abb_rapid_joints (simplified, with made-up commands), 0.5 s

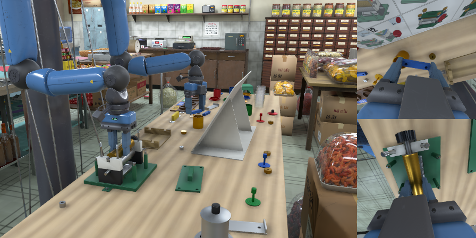R joints -15 -6 103 0 -97 -91, 388 -135 908, 0 0 -100, 96 26 0, 31. L joints 30 -3 103 0 -99 -47, 371 383 921, 0 0 -100, -29 -96 0, 71. Torso joints 829. Base. Camera 1010 -815 1273, -50 82 -28, 85 52 1
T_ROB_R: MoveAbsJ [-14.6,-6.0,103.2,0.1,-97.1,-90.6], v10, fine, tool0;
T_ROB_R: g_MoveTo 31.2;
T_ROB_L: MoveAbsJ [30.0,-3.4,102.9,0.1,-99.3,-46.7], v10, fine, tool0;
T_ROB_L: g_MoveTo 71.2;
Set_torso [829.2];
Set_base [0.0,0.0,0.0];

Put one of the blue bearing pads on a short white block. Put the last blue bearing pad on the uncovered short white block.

T_ROB_R: MoveAbsJ [-14.3,-6.0,103.2,0.5,-97.3,-90.8], v10, fine, tool0;
T_ROB_R: g_MoveTo 43.2;
T_ROB_L: MoveAbsJ [30.0,-3.4,103.0,0.1,-99.3,-46.7], v10, fine, tool0;
T_ROB_L: g_MoveTo 61.7;
Set_base [0.0,-0.1,0.0];
